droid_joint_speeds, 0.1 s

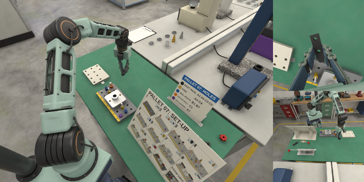R joints -36 54 -38 76 39 58 -19, 629 167 990, 6 6 -100, 19 -98 -5, 26. Torso joints 448. Base. Camera 11 -274 1655, 56 31 -77, 47 -88 -2

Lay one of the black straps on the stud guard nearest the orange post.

[-0.36, -0.56, 0.09, 0.92, -0.20, -0.39, -1.45, 0.99, -0.002, 0.000, 0.000, 0.00]
